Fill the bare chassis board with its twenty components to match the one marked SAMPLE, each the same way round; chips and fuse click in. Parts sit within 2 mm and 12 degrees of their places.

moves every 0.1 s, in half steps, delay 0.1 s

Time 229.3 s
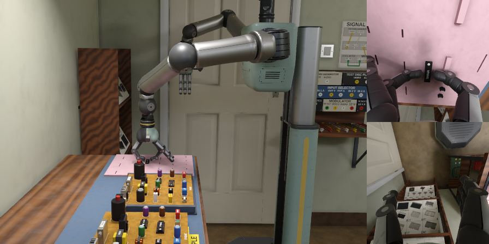C511 R504556747500600500501500400126t500425645i523574647m500574647r477574647e563457783 L464616619500600501400500497019t500519629i523398629m500483630r477397629e502508565

L503506499
L503502499
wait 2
Lt500496500m500503500
Lt500495500m500505500
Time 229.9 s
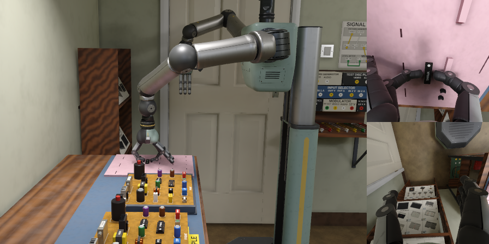C511 R504556747500600500501500400126t500425645i523574647m500574647r477574647e563457783 L464617619499600501400499497018t500519629i523398629m500483630r477397629e502509565

Lt500495500
L501500496t500496500m500505500
Lt500496500
L503500497t500500499m500501499
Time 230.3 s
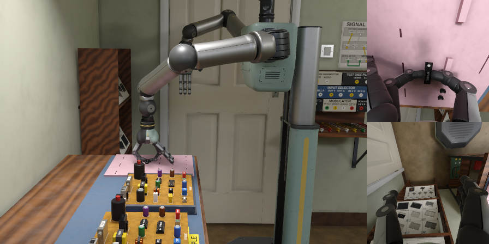C511 R504555747500600500500500400126t500425645i523574647m500574647r477574647e563457783 L464617619499600501400499497009t500515630i523398629m500488631r477397629e502509565

Lt500500498i500504503m500503498r500504504
Lt500499498i500506505m500504498r500506505
Lt500498499i500506505r500506505
Li500506504
Li500506504r500504503
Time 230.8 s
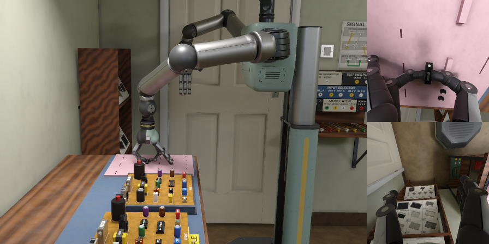C511 R504555747500600500501500400126t500425645i523574647m500574647r477574647e563457783 L464617619499600501400499497008t500515628i523405635m500489630r477403634e502509565

Lr500504503
L501498498
L501496498
L501494498
L503488499
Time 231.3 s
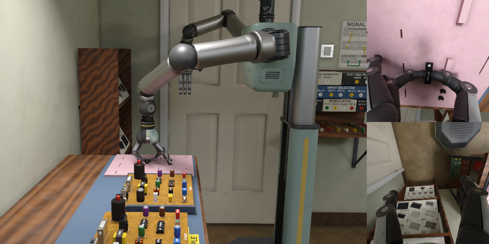C511 R504556747500600500501500400126t500425645i523574647m500574647r477574647e563457783 L464617618500600501400500497008t500515629i523408637m500489630r477407637e502508565

L505476493i500501501r500502501
L509456482500502500500
L515444459
L526444429e526460429
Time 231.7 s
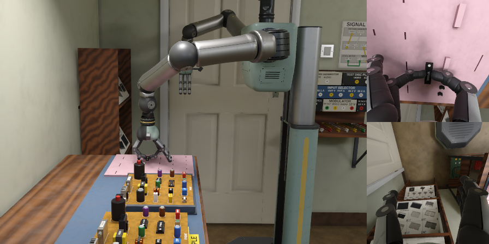C511 R504556747500600500500500400126t500425645i523574647m500574647r477574647e563457783 L465610616499600501400499498008t500515629i523409638m500489630r477409638e503503559

L537458405e541462411
L543476390e552474406
L547490385e559484409
L546496382
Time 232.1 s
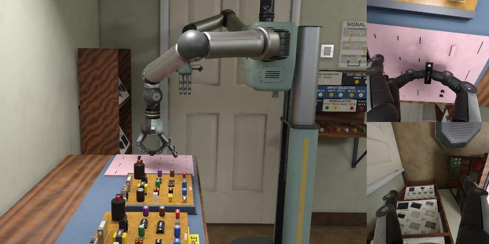C511 R504555747500600500501500400126t500425645i523574647m500574647r477574647e563456783 L473602594499600501400499498008t500515629i523409638m500489630r477409638e514497538

L545498384500502500500
L547498383
L547500385
L546504387
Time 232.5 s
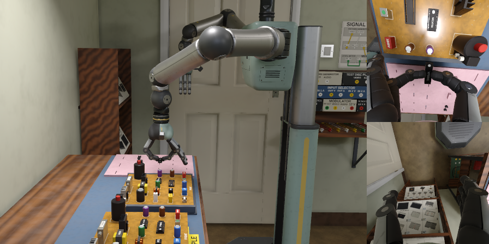C511 R504555747500600500500500400126t500425645i523574647m500574647r477574647e563456783 L483602568499600501400499499008t500515629i523409638m500489630r477409638e533496520

L539508399
L532516418500502500500
L523526443
L513530471
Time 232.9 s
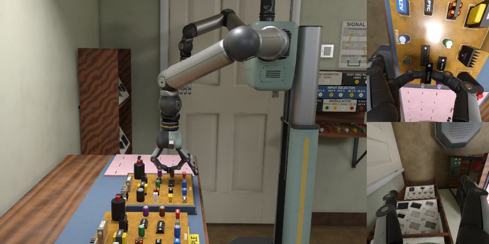C511 R504555747500600500500500400126t500425645i523574647m500574647r477574647e563456783 L491605548499600501400499499008t500515629i523409638m500489630r477409638e546497512

L505522491
L503512499
L502504501
L502500501
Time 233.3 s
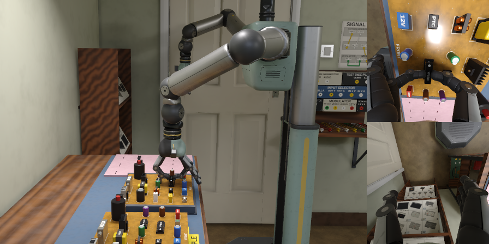C511 R504555747500600500500500400126t500425645i523574647m500574647r477574647e563456783 L492610546499600501400499499008t500515629i523409638m500489630r477409638e546499512

hold
hold
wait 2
L499498502
hold
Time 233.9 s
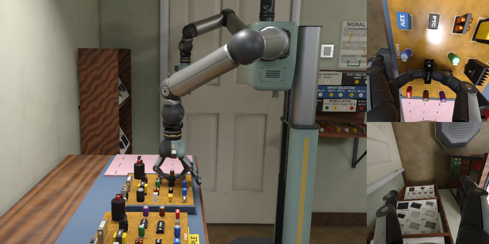C511 R504555747500600500500500400126t500425645i523574647m500574647r477574647e563456783 L491610546499600501400499499008t500515629i523409638m500489630r477409638e546499512

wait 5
L504500501
L506500500
L504502500
L503504499
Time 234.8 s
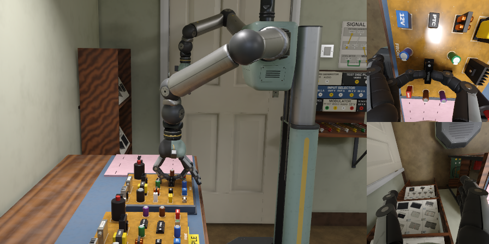C511 R504555747500600500500500400126t500425645i523574647m500574647r477574647e563456783 L492610546499600501400499499008t500515629i523409638m500489630r477409638e546499512

L502506501
L502506501
L502504501
L502502501
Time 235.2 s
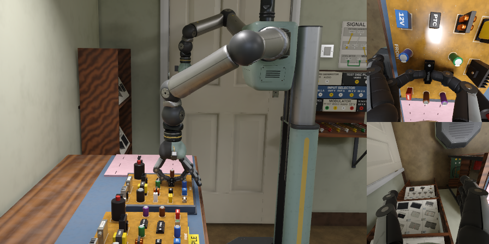C511 R504555747500600500500500400126t500425645i523574647m500574647r477574647e563456783 L492612546499600501400499499008t500515629i523409638m500489630r477409638e546499512

L502506501e490498505
L502510501
L502512501
L503516499
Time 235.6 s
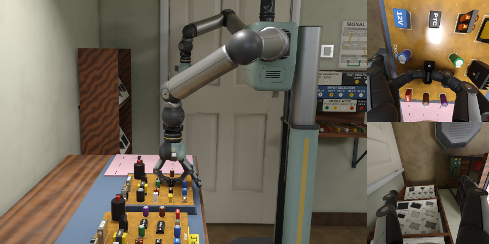C511 R504555747500600500501500400126t500425645i523574647m500574647r477574647e563456783 L492612546499600501400499499008t500515628i523409638m500488629r477409638e545499513

L504520500
L504522500
L504520500
hold
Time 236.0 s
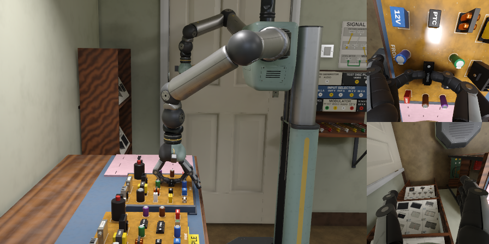C511 R504555747500600500501500400126t500425645i523574647m500574647r477574647e563456783 L491613546498600501400498499009t500514626i523409638m500487628r477409638e544500513

L506514500
L506506500
L504498500
L504492500
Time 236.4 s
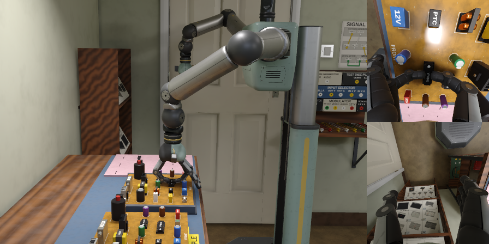C511 R504556747500600500500500400126t500425645i523574647m500574647r477574647e563456783 L491613546499600501400499499009t500515627i523409638m500488629r477409638e545499513

hold
hold
hold
hold
hold
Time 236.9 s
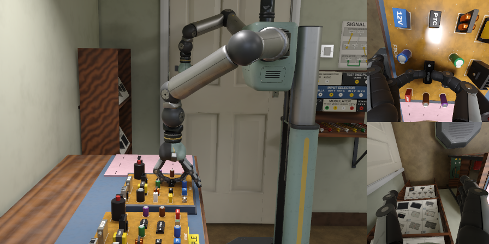C511 R504555747500600500500500400126t500425645i523574647m500574647r477574647e563456783 L492612546499600501400499499008t500515629i523409638m500489630r477409638e545499512

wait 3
L504500500
hold
hold
Lt500499499m500501499
Lt500499500m500499500
Lt500501500
hold
Lt500502500m500498500
L503498499t500502500m500498500
L503492499t500506500i500499500m500494500r500499500
